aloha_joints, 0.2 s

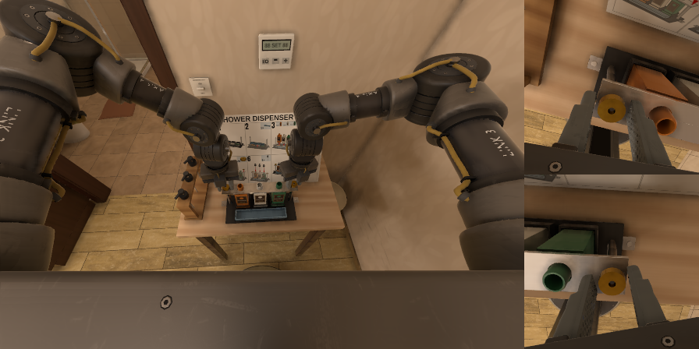R joints 92 16 -108 109 -73 -4 163, 454 -114 942, 0 0 -100, 33 -94 0, 32. L joints 104 12 -128 115 -53 -2 -165, 441 129 939, 0 0 -100, 13 -99 0, 32. Torso joints 811. Base. Head 0 56. Camera 122 0 1495, 56 0 -83, 0 -100 0
[1.809, 0.212, -2.237, 2.003, -0.917, -0.027, -2.881, 0.29, 1.604, 0.279, -1.890, 1.907, -1.267, -0.071, 2.841, 0.29, 0.811, 0.000, 0.000, 0.000, -0.002, 0.980]

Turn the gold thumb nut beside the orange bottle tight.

[1.801, 0.221, -2.217, 2.003, -0.939, -0.028, -2.680, 0.29, 1.615, 0.276, -1.906, 1.908, -1.251, -0.065, 2.635, 0.29, 0.810, 0.000, 0.000, 0.000, -0.002, 0.980]
